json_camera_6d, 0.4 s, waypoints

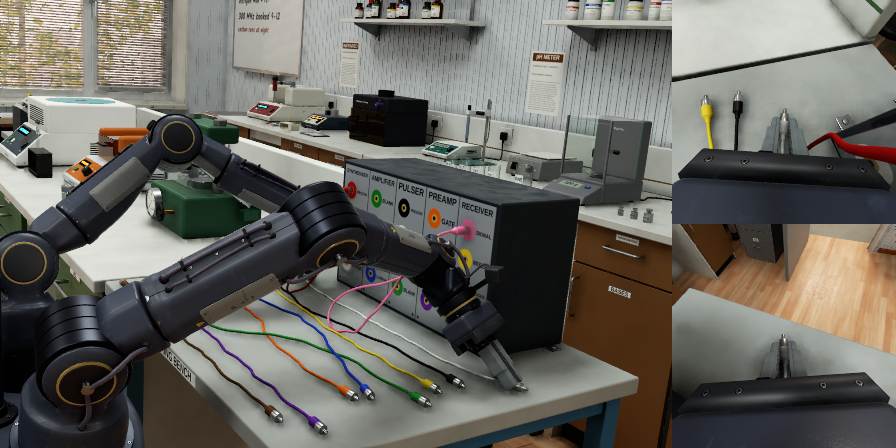R 271 240 1206, 55 81 -20, -53 15 -83, 12. L -66 107 1696, -17 53 83, 98 2 18, 12. Base. Camera 496, 7 -97 -22
{"right": {"position": [0.271, 0.240, 1.206], "rotation": [0.644, -0.567, -0.514, -0.532, 0.152, -0.833], "gripper": 0.012}, "left": {"position": [-0.066, 0.107, 1.696], "rotation": [-0.076, -0.851, 0.520, 0.983, 0.022, 0.181], "gripper": 0.012}, "base": [0.000, 0.000, 0.000]}

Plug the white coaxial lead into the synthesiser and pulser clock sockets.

{"right": {"position": [0.201, 0.111, 1.184], "rotation": [0.703, -0.588, -0.400, -0.369, 0.180, -0.912], "gripper": 0.000}, "left": {"position": [-0.082, -0.016, 1.623], "rotation": [0.135, -0.803, 0.580, 0.967, -0.019, -0.253], "gripper": 0.000}, "base": [0.000, 0.000, 0.000]}
